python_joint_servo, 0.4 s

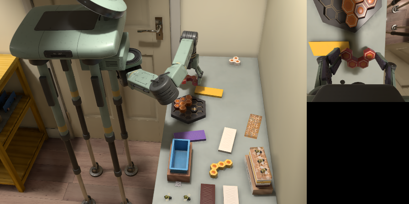R joints 62 110 -68 136 -61 91 2, 517 67 74, 0 0 -100, -97 23 0, 93. Torso joints 588. Base. Camera 506 -1365 1242, -9 73 -68, 100 7 -6
arm.servo_j([1.074, 1.913, -1.183, 2.371, -1.060, 1.581, 0.029])
arm.gripper.move(0.093)
torso.move(0.588)
base.move(0.000, 0.000, 0.000)

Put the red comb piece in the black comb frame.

arm.servo_j([1.247, 1.922, -1.158, 2.411, -1.037, 1.568, 0.509])
arm.gripper.move(0.088)
